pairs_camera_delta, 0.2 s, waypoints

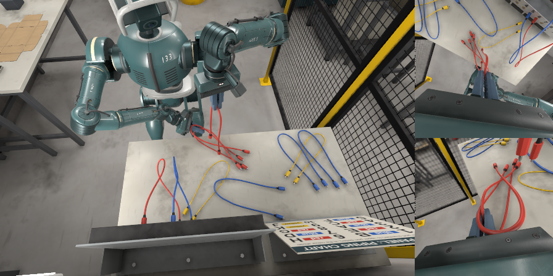R -27 -37 991, 83 37 43, -14 86 -49, 5. L 28 -99 613, 3 51 86, -93 32 -16, 5. Base. Camera 887, -2 -49 -87

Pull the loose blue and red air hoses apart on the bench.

R: position x=+0 y=+0 z=+0 grip=-4 | L: position x=+0 y=+0 z=+0 grip=-5 | base forward=+0 left=+0 turn_left=+0.0
